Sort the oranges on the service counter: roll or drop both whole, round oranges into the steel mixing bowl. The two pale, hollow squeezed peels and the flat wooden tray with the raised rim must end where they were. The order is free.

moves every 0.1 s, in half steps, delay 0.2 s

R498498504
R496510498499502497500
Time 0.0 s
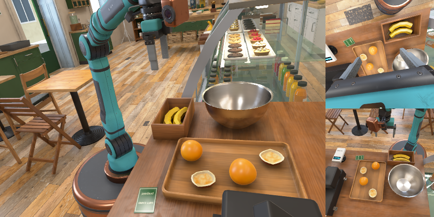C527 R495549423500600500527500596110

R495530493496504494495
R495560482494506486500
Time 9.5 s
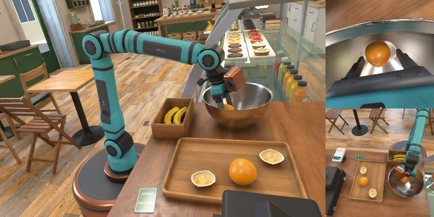C527 R554616453523597489546500589090

hold
hold
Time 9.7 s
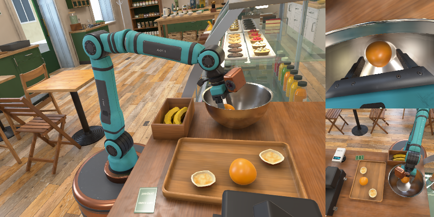C527 R554617453523597489546500589090

R498474499
R497448496
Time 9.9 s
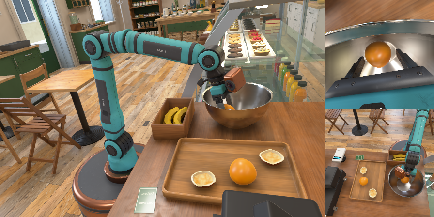C527 R554617453523597489546500589090

R493412488
R489390477498502499500
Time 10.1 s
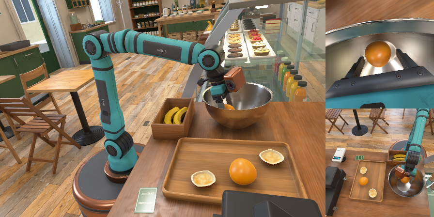C527 R554615453523597489546500589090

R483376454495506496500
R478376431495510493500
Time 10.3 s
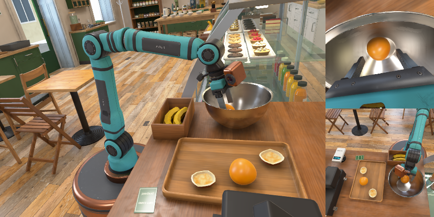C527 R554609452523597488546500589090

R469392404492514489500
R463412384489518486500
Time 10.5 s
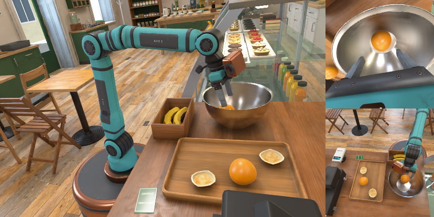C527 R553599448524596487547500588090

R461438367486520484500
R459458357484524483500
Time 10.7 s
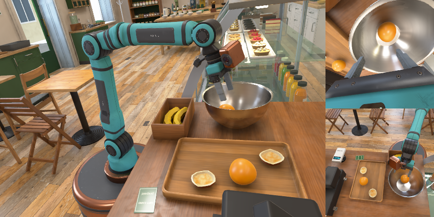C527 R551590441526595485551500586090

R457482352483524480500
R458500350483526480500
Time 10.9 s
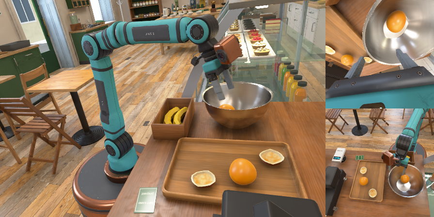C527 R548585430529593480555501583090

R458518350483526480500
R461530352483526480500
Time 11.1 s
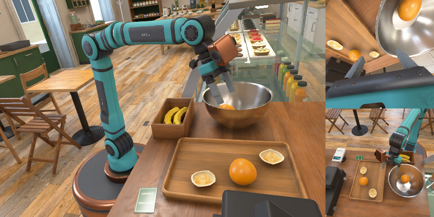C527 R545584418532591474561501579090

R464546355482524482500
R467558363484522483500
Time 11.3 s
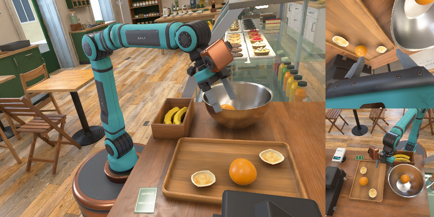C527 R541585406535588468566501575090

R474566380486518487500
R482570400490514488500
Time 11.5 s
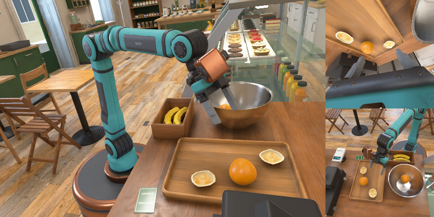C527 R539588397537585463570500571090

R493568428493510492500
R498560454
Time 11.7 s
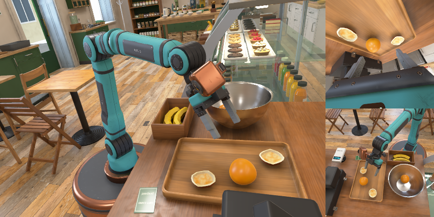C527 R537594384538582457575500567090

R501540476
hold
